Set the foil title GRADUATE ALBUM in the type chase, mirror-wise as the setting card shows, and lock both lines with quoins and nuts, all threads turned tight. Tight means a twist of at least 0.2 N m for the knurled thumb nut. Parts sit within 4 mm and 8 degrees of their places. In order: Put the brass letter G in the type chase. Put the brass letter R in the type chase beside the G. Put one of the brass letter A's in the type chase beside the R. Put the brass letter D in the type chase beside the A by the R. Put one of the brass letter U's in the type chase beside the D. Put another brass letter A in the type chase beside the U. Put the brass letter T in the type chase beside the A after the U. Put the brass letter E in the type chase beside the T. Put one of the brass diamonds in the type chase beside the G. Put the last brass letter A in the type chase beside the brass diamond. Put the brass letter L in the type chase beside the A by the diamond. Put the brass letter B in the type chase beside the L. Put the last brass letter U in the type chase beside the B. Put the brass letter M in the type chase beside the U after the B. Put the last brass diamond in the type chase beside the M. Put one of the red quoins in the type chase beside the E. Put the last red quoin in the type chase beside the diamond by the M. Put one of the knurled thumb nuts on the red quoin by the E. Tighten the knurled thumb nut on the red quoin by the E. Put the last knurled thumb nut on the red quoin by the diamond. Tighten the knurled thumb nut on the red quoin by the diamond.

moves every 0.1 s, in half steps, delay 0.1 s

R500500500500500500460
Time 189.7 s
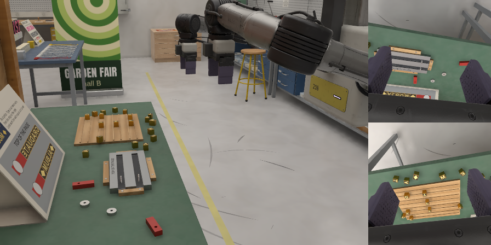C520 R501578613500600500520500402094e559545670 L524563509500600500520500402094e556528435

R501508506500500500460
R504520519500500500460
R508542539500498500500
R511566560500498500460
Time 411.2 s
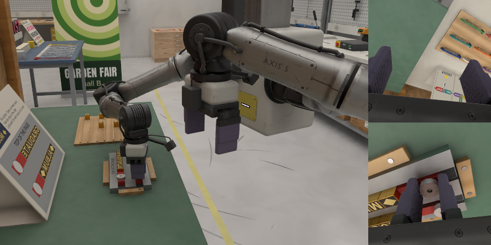C520 R465633495501600500490500401024e432595570 L511566403500600500548500412094e582544372

R497500499500532500500
hold
hold
R497500499500498500510
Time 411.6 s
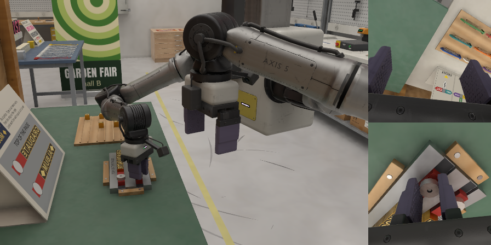C520 R465633495501600500456500410024e433597570 L511566403500600500548500412094e582544372

hold
hold
hold
hold
hold
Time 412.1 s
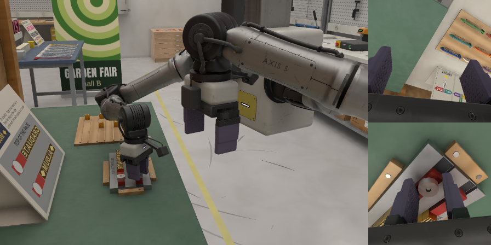C520 R464633495501600500456500410034e433597570 L510566403500600500548500412094e582544372

R501500502500496500500
R500500500500460500500
R500500500500414500500
R500500500500390500500
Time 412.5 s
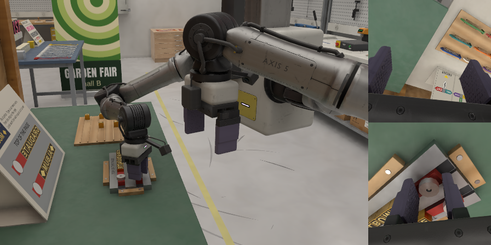C520 R464633495501600500486500401034e432595570 L511566403500600500548500412094e582544372

R500500500500384500500e484466495
R500500500500384500500
R500500500500384500500
R500500500499384498500
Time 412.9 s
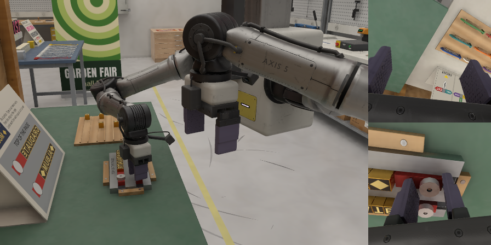C520 R464633495500600500558500419034e430590569 L511566403500600500548500412094e582544372

R502500499499384498500e489468497
R500500500498384501500
R500498500498384501500
R500500500500384500500
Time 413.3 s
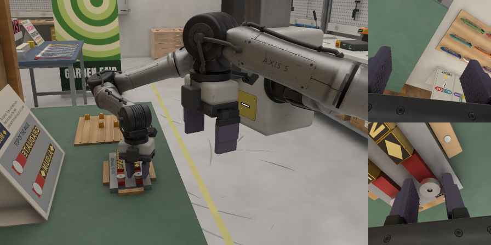C520 R464633495500600500600500503034e427582568 L510566403500600500548500412094e582544372

R500500500500384500500
R500500500500384500500
R500498500500382500500e492468491
R500500500500384500500
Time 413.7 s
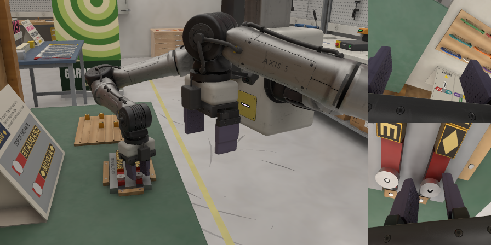C520 R465633495501600500570500571034e426578567 L511566403500600500548500412094e582544372

R500500500500384500500
R500500500500384500500
R500498500500382500500
R500500500499384498500e494468494
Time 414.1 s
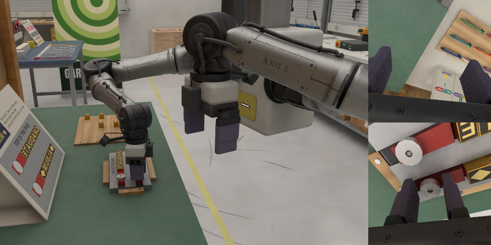C520 R465633495500600500490500600034e425572565 L511566403500600500548500412094e582544372

R500500500499384498500
R500500500498384501500
R500500500498382501500
R500500500500384500500
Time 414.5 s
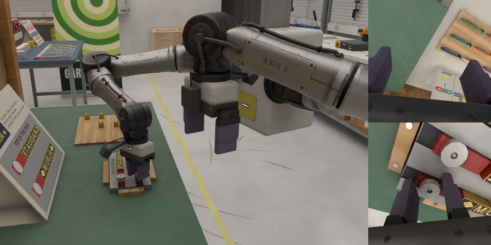C520 R465633495500600500417500556034e424567563 L511566403500600500548500412094e582544372

R500500500500388500500
R500498500500422500500
R500498500500468500500
R500500500
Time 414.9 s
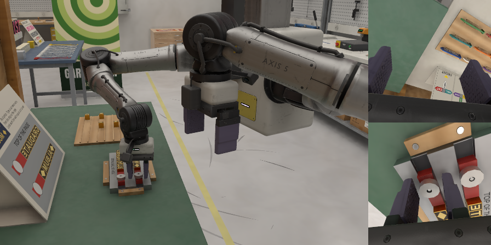C520 R465633495500600500400500493034e424562562 L511566403500600500548500412094e582544372

hold
R500500500500502500480
hold
hold
